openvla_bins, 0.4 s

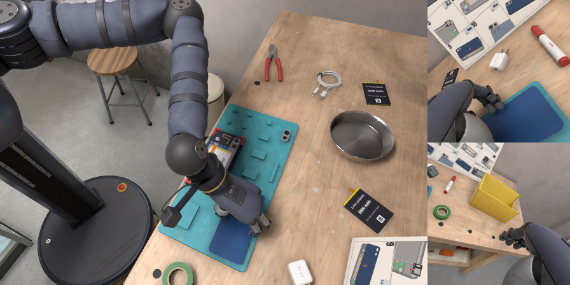R -349 106 358, 6 55 83, 66 60 -45, 96, tips 15 -12 123, 21 106 124, 4 106 125, -13 107 122, -28 104 102. L 55 173 588, 6 55 83, -91 -31 27, 57, tips 15 -9 125, 23 -79 126, 6 -82 125, -10 -40 61, -21 -40 55. Base. Camera 616, -6 -55 -83

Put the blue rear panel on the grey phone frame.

128 128 128 128 128 128 255 128 128 128 128 128 128 128 128 128 128 128 128 128 128 128 124 110 123 128 128 128 111 128 128 128 128 128 128 128 128 128 128 127 127 128 127 127 128 128 128
